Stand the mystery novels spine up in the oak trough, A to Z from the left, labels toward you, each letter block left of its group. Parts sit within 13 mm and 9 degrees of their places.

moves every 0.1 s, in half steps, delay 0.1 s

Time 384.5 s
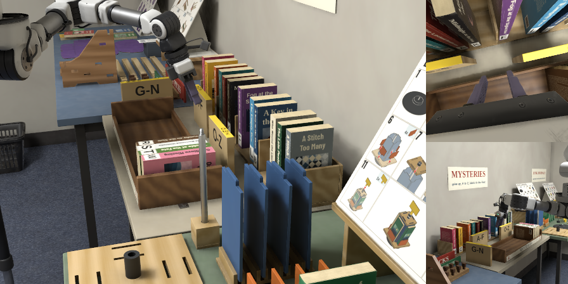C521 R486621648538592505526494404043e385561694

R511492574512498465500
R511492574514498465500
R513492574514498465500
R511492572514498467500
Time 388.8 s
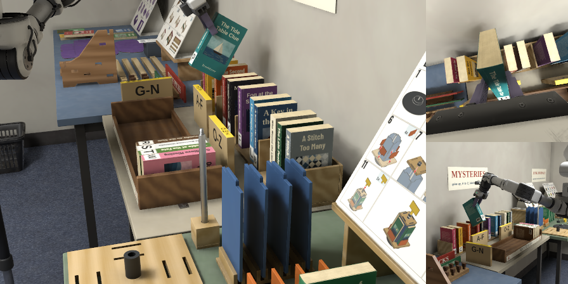C521 R496579687542590512527500404037e385545689

R467500456489500537500
R466520435488500535500
R466534417488500533500
R465546405488502531500
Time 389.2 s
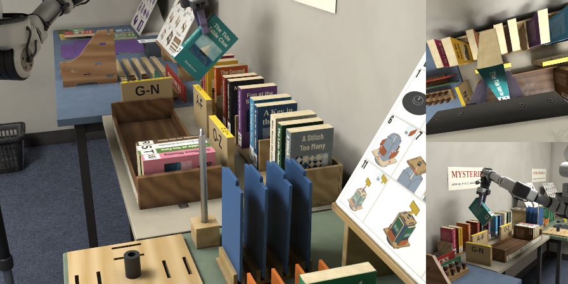C521 R489580675517599503527499404037e393544686

R468552401488502529500
R470554402487500527500
R470554402487500527500
R470552400489502527500
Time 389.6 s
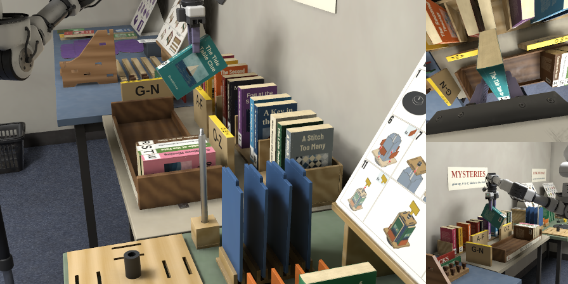C521 R483591654496600494527495404037e401547685

R470550400489504527500e544512483
R470548402489502527500e547514482
R470550402489502527500e549524482
R472552402487504527500e553534480
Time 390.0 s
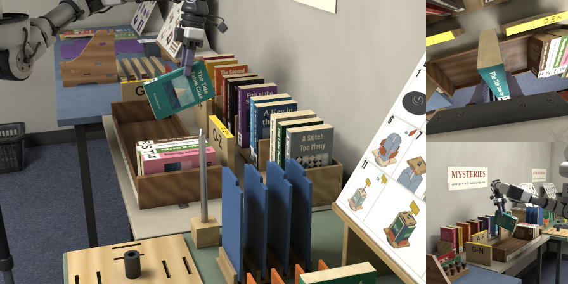C521 R476602633477596486526492404037e411551681

R478554403487504525500
R487558408487502523500
R494558417486502518500
R500548437488502515500
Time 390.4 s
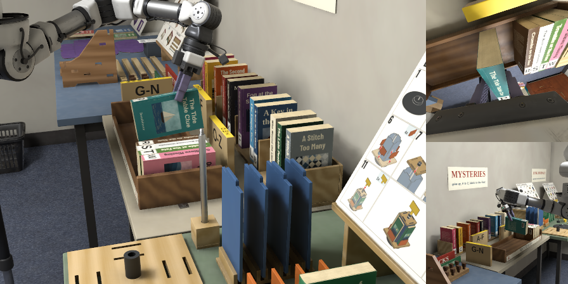C521 R472615612460589478526488404037e422561676

R503534458493502509500
R503518478
R501504494498500502500
hold
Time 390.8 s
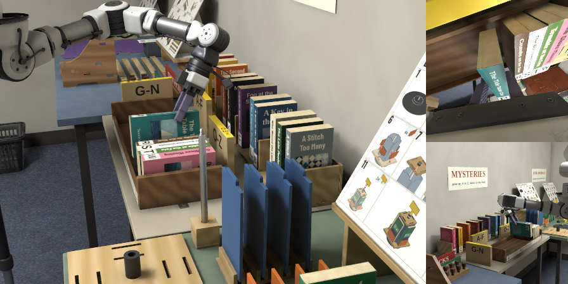C521 R473622604455586475525485404037e426565673

hold
hold
hold
R500496500
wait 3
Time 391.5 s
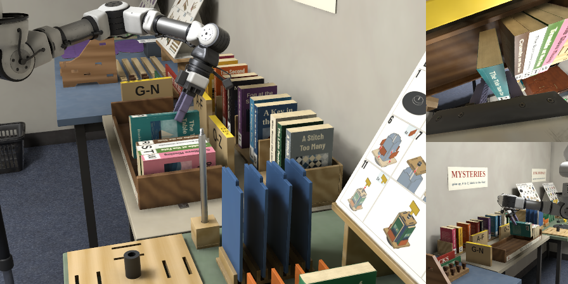C521 R473621604455585474526485405037e426565673

R501518490
R505540478
R507546477498500500500
R506538481
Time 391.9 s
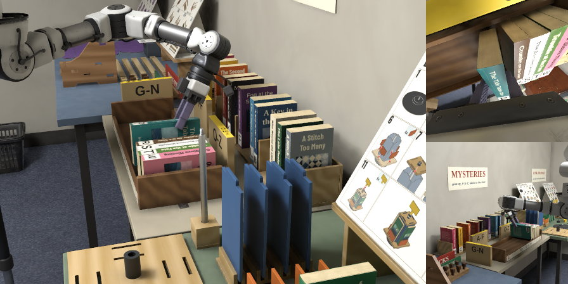C521 R473628601455586474525484405037e429569672

R503528488
R501522494500498500510
R500512496500500500505
hold
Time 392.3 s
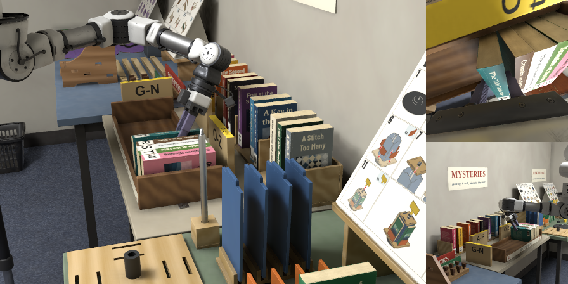C521 R474633599456586474526485405037e430571671

R500502498498500502500
R500502500
hold
hold
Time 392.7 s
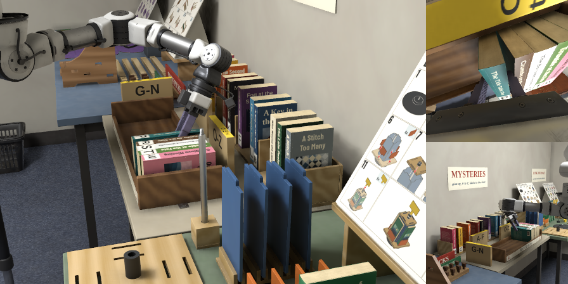C521 R474633599455585473526484405042e430572671

R500478504
R499456508
R501448508502494498500
R505456507502486496500
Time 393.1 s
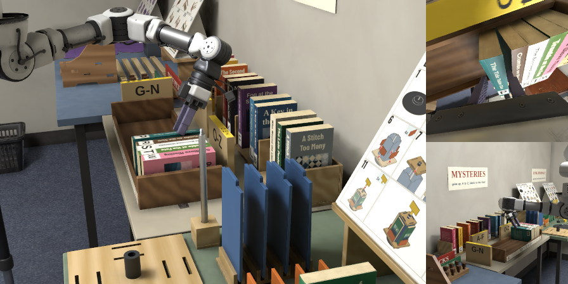C521 R474626600456586473528484405042e429568672

R514472504505476495500
R522488503507468493500
R524496503507466491500
R524496503507464491500
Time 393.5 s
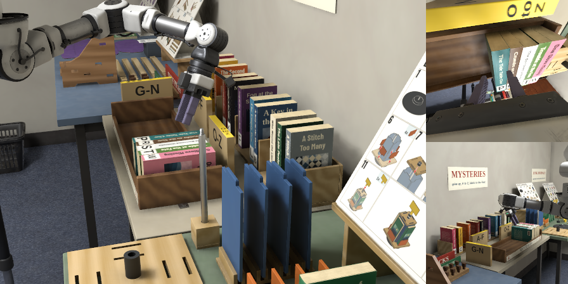C521 R478622601467589469546486412042e425563674

R524494503509462493500
R526496503511464493500
R526496503511464493500
R524496503511464493500
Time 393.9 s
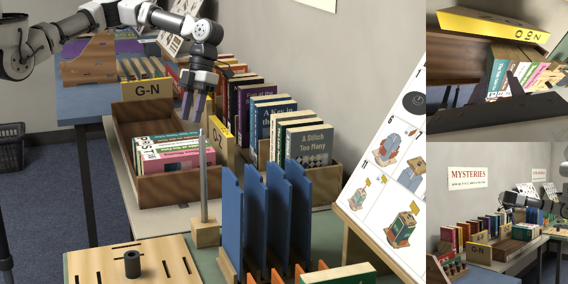C521 R483621602481593469568489427042e423557675

R524494505511464495500
R524494505511464495500
R524496503511464495500
R524496505512464497500e501476490
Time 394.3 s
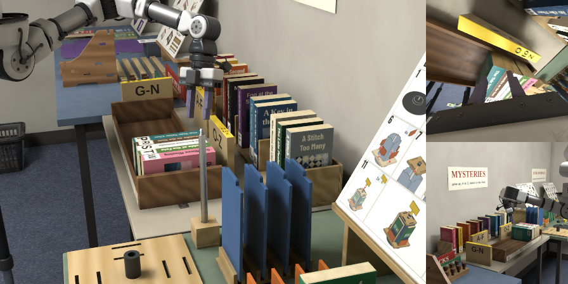C521 R488620603492596473585492447042e422551673

R524494505512464497500e505496495
R523494507512464497500e507498493
R521496507512464499500e509494489
R521494507512464501500e511498489
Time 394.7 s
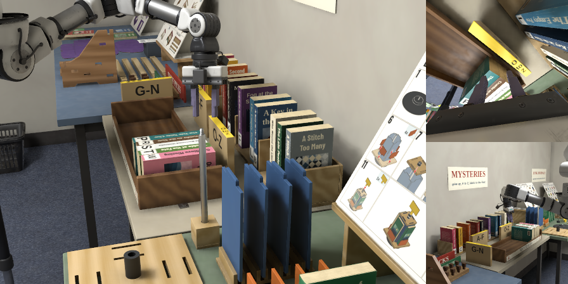C521 R493619604500598481596494471042e423549671

R522494505512464501500e516500486
R521496507514464502500e516494482
R521494507514464504500e518500482
R519494506512464503500e521502480
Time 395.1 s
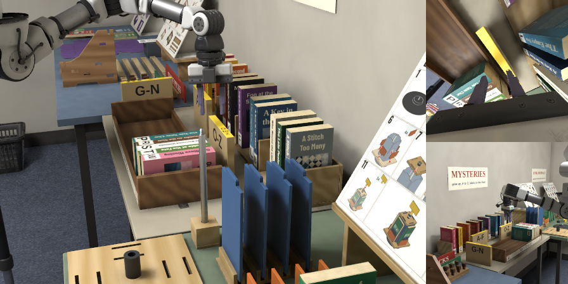C521 R498618605502600490600498498042e427549668

R519494506512464503500e519494478
R517494506512468503500
R514496504507474505500
R510498503506482503500
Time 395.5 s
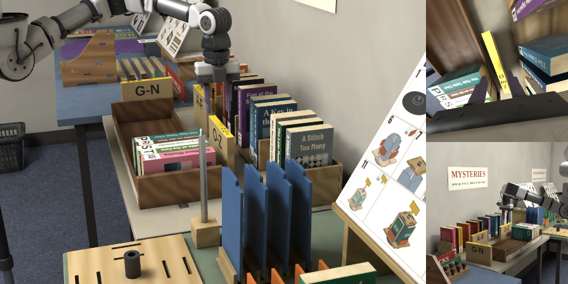C521 R502617606501600498598500521042e430548663

R506498501504490502500
R502498500
hold
hold
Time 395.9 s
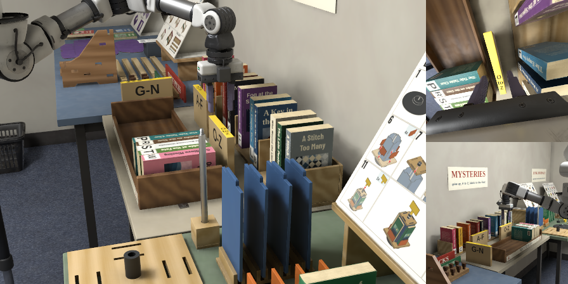C521 R502616607499600500597501526042e431547662

hold
R500520500
R500542500
R500550500
R500546498502500500484
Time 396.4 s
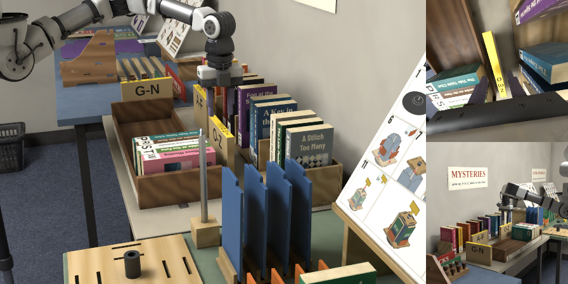C521 R502622607499600500597501526042e432550662

R500540498
R500532498
R500520500
hold
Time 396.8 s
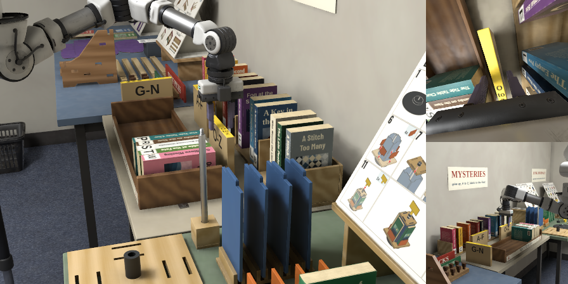C521 R502630606499600501597500526030e434553662

hold
R500498502500500498484
hold
hold
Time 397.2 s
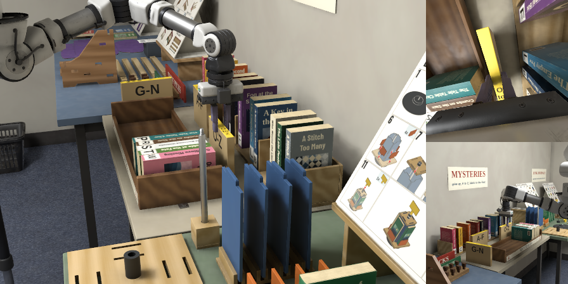C521 R502630607500600501597500526019e433553662

hold
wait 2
R500474498
R500444498
R500414500
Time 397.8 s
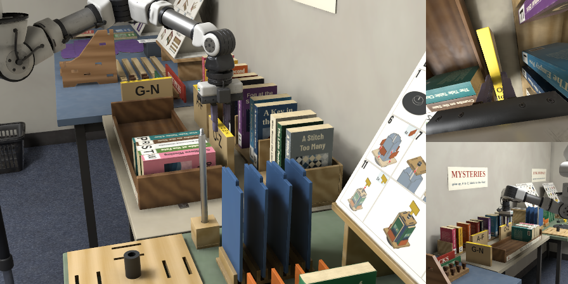C521 R502627606500600501597500526019e433550662

R498396500e488472499
R494390501500506500500e487482504
R490398501500514500500e491494507
R480428502500524500500e492506513
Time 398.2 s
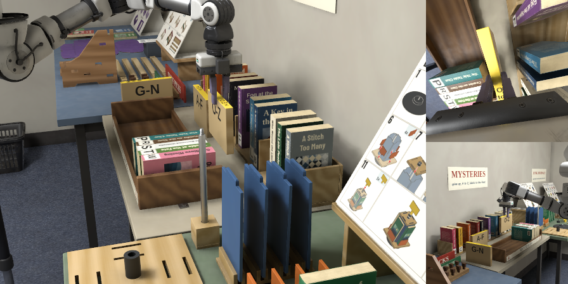C521 R501605607500600500597500523019e430546663

R472462501500532500500
R470484500500538500500
R468488500500538500500
R466490498500538500500
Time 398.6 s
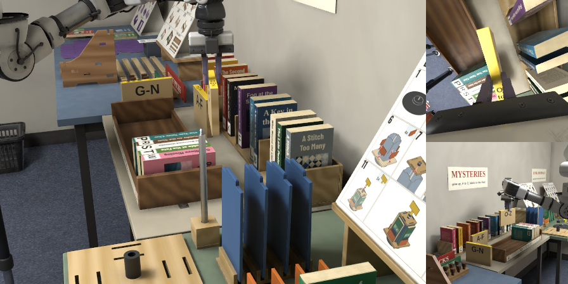C521 R496597607501600500600499498019e427546666

R468492500500538500500
R468492500500538500500
R468492500500538500500
R468492498500538500500
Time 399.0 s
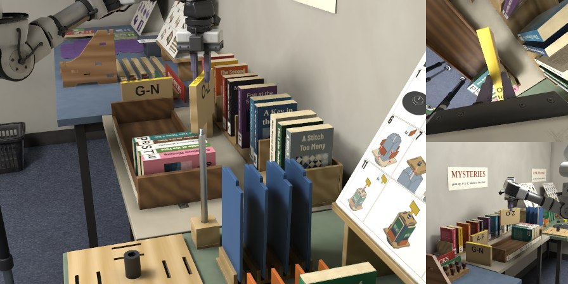C521 R489596607501600500595499470019e423547670

R468492498498538500500
R468490500498538500500
R468490500500536500500
R468492500500536500500
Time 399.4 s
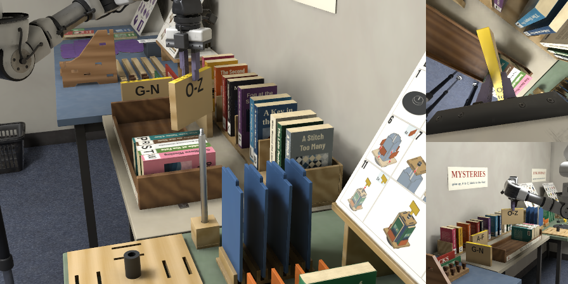C521 R482594606501600499583499444019e420548673

R466492498500538500500
R468492500500538498500e482502514
R468490500500538498500e482498512
R468490500500538500500
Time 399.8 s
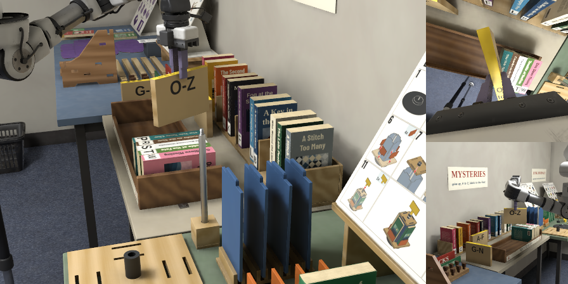C521 R475593606502600499564498423019e416549676

R468492498498538502500
R468494500498538500500
R468500500500536500500
R470530498500532500500
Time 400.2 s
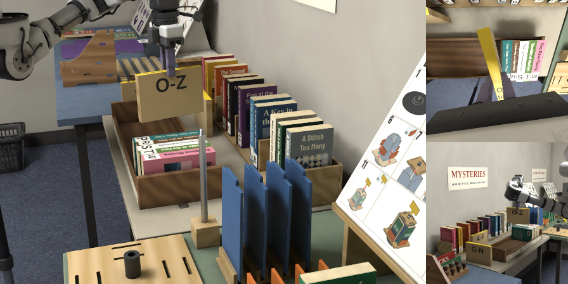C521 R468591606502600498540497408019e414551679

R478566499500524500500
R488590501500514500500
R496594500
R500578500
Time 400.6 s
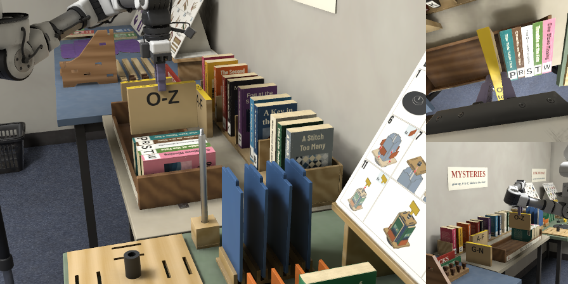C521 R464606606501600498525498403019e413560682

R500554500
R498526500
hold
hold
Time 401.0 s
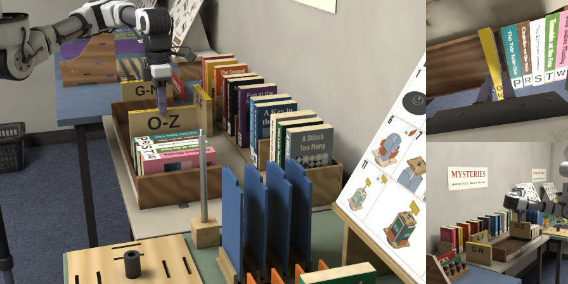C521 R464616606501600498525498403019e413563683

hold
R505518491500500502500e513518496
R508540481
R509546477500500502500
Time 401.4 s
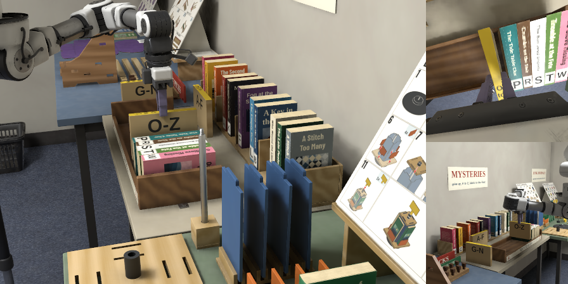C521 R464621604500600498525498403019e416567682

R506536483
R501528490
R500522496500500500510
R500514498500500500508
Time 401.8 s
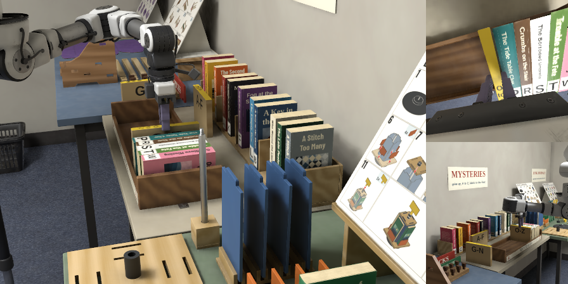C521 R465626602500600498526498403019e419569680

R500512498
R500506498498500500500
hold
hold
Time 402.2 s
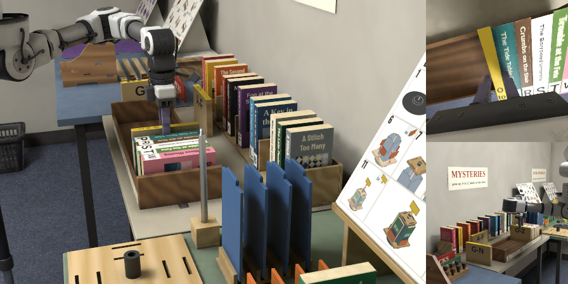C521 R465628601500600498526498403027e419570680

hold
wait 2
R500478502
R502458500500500500506
R511450493503500494500
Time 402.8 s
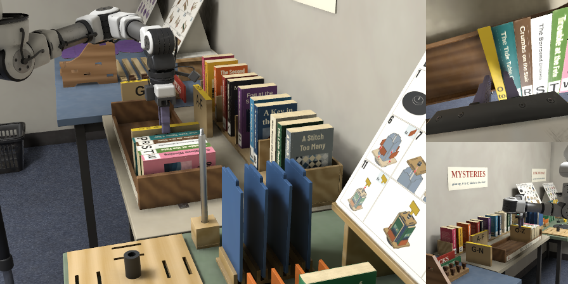C521 R465625601500600497526498403027e418568680

R525456481503500488500
R545474461506500481500
R567492446510498471500
R576502437510500465500
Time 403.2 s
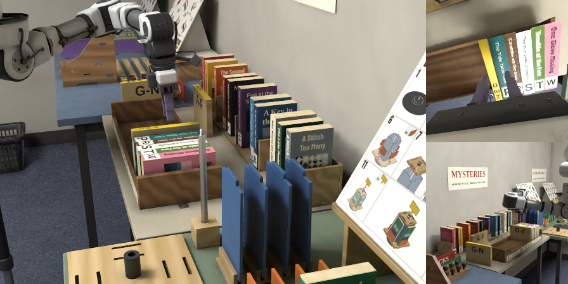C521 R472618596511599501526498403033e425561673

R579502435509500463500
R579500435509500463500
R579500435511500463500e555492430
R581500433511500463500
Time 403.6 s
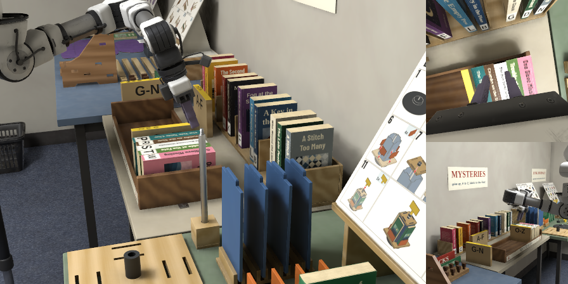C521 R489618582537593508525499403033e437558659

R579500433509500463500
R579498435509500463500
R579496435511500463500
R579496435511500463500
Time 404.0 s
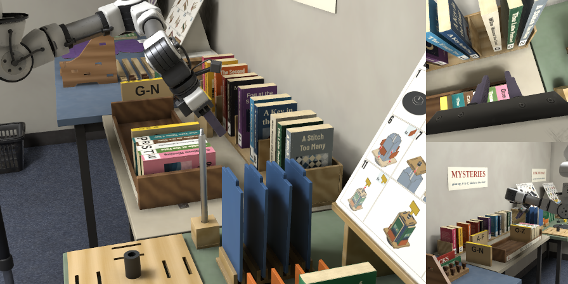C521 R506617568559579515525499403033e447557642

R577496435511500463500
R574498437510500465500
R570498440508502467500
R554498452507502473500
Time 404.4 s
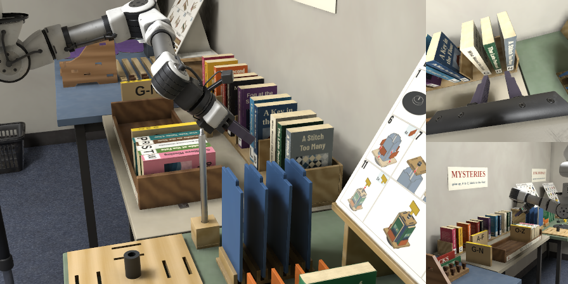C521 R522617554577560520525500403033e453560625

R536498468506500481500
R520498484503500488500
hold
hold
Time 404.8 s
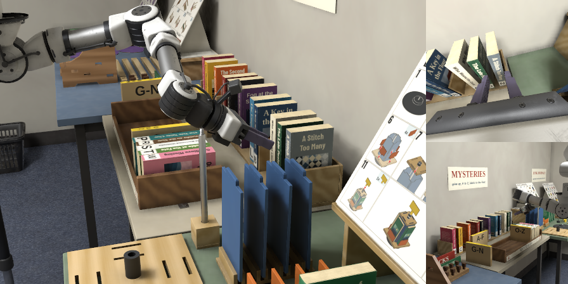C521 R529616548584549522525501403033e454562618

hold
hold
R500502500
hold
R500502500
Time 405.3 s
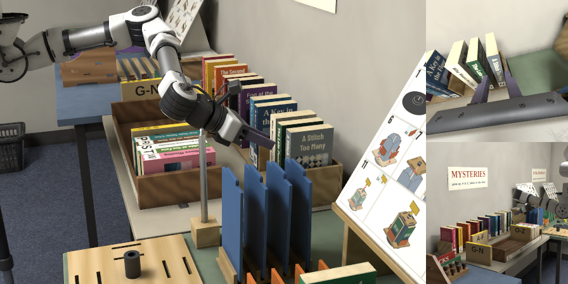C521 R529616548584549522525500403033e455562618

hold
hold
hold
R522514505500498500500
R543528511500494500500
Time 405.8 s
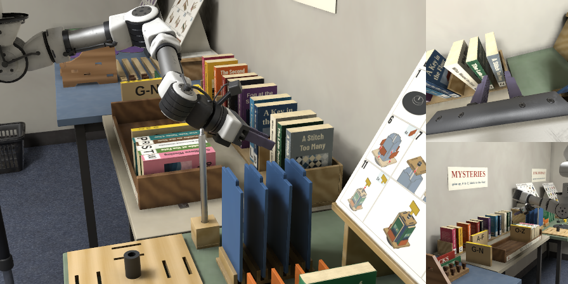C521 R531617548584549522525500403033e455563618

R553534515
R553532513500498500497
R547526512
R537524511e503514488
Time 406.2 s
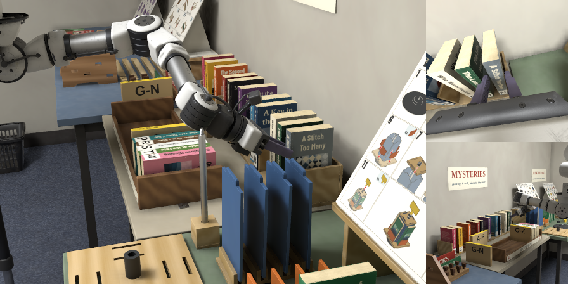C521 R542624551583549525528501404033e456569615

R521512507
R506502503498500500500
hold
R500500500500500500488
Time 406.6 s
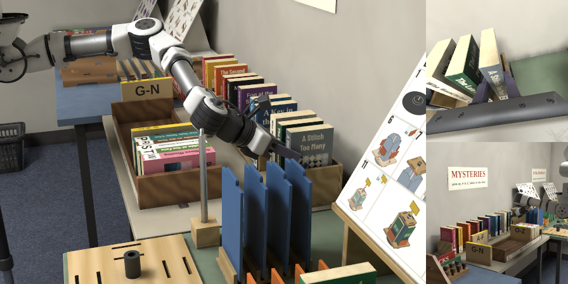C521 R544625552583550524528500404030e456569615

hold
hold
hold
R494476497497500506500
R488448497496500514500
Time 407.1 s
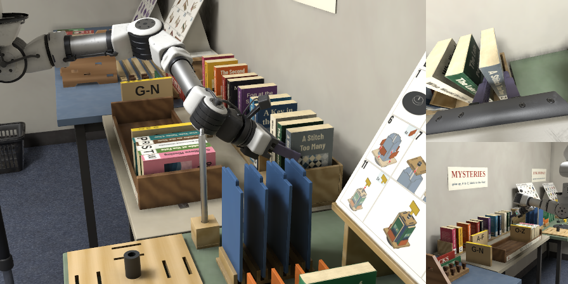C521 R544625552583550524528500404029e456568615

R481418494493500521500
R471406492493500527500
R465412490490500531500
R463428489490500533500
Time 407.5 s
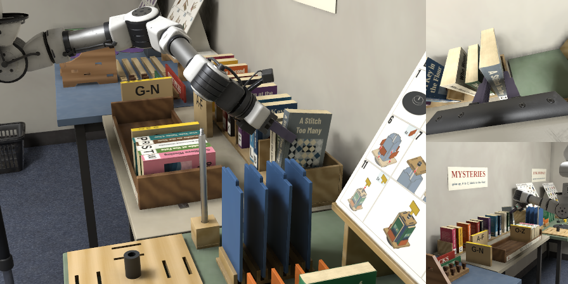C521 R539609550572566521528501404029e454559617

R461442487490500535500
R459444487490500535500
R457444487490500535500
R457446491490500535500
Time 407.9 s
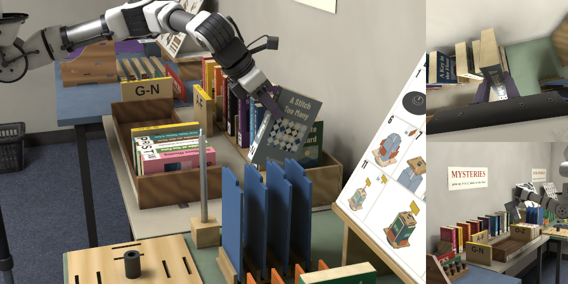C521 R530597548551585515528500404029e453554616

R453452502490500535500
R447458518490500535500
R440470545488500535500
R435482567488500535500
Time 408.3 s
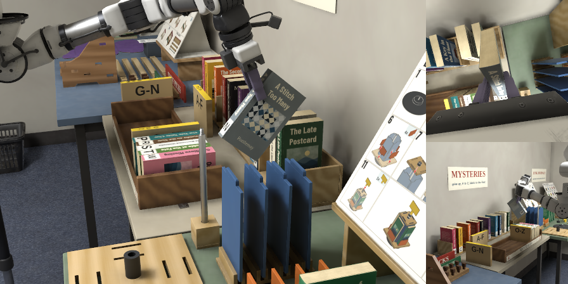C521 R520587550527596507528500404029e452551619

R435494585488500531500
R434502593489502527500
R436508597489502523500e467508605
R436508597491500523500e460496596
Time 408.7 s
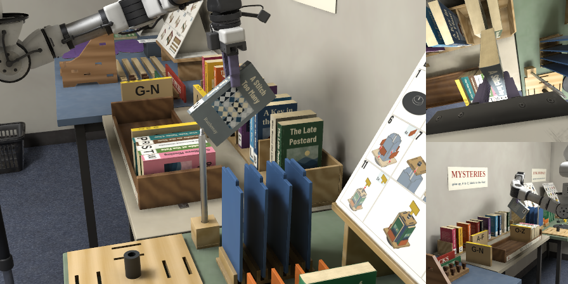C521 R506587567505600498527497404029e447553639

R436508597491500525500e457500589
R436508595491502525500e449496586
R438508595489502525500e446500582
R438508597489502525500e440496577
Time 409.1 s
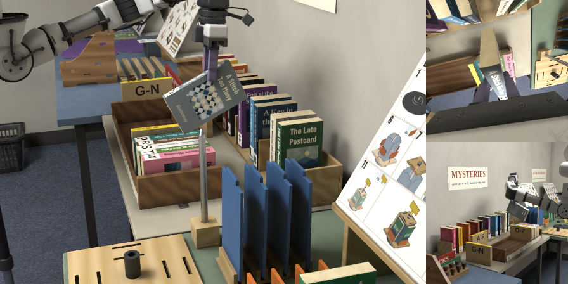C521 R492589588488599491527494404029e437553658

R436508597489502525500e439496571
R436508595491502525500e440502565
R438518591491502525500e436498559
R441536583489504525500e443506551
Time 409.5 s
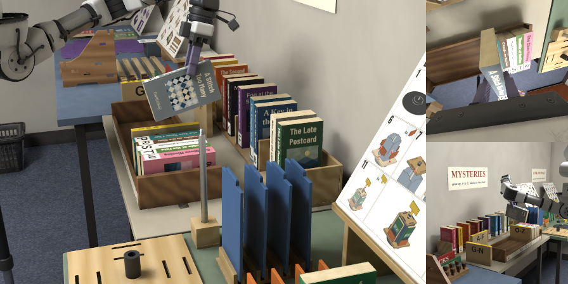C521 R479591608471594483526491404029e423553672

R455564557489502521500e457510537
R470592529490502515500e479530526
R483602506493502511500e496548518
R488600497493502509500
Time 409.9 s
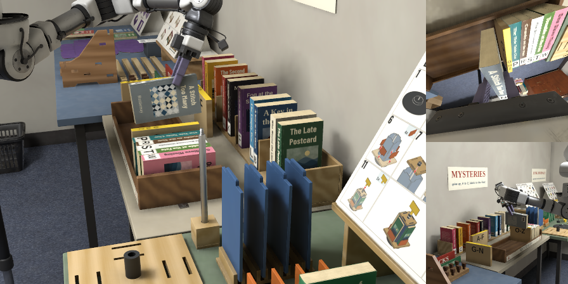C521 R471606618459588477526487404029e418559679

R493580493493500507500
R495554495
R498524498498500502500
R500506500
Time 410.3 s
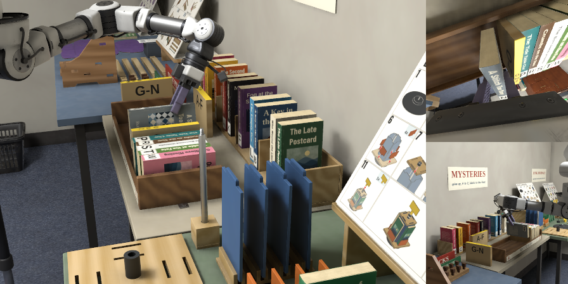C521 R469622617455585474526485405029e419567680

hold
hold
R501520490
R502540480
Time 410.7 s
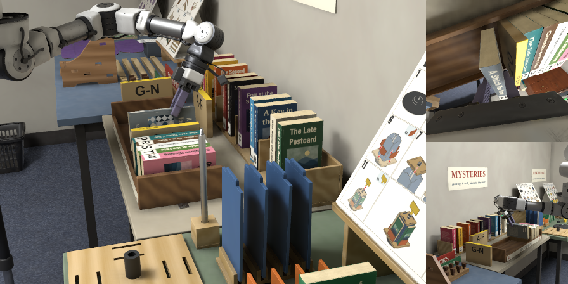C521 R469624616455585474526484405029e419568680

R503546478
R504538482500500502500
R503528488
R501522494500500500510
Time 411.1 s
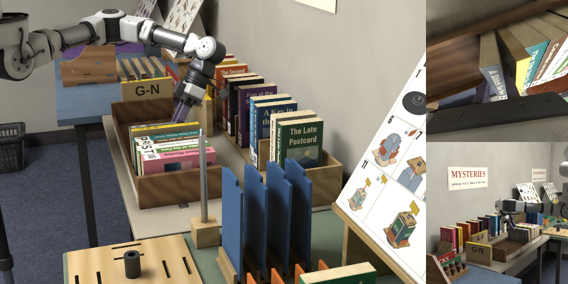C521 R470633612454585474526485405029e422572678

R500512498500500500505
hold
hold
hold
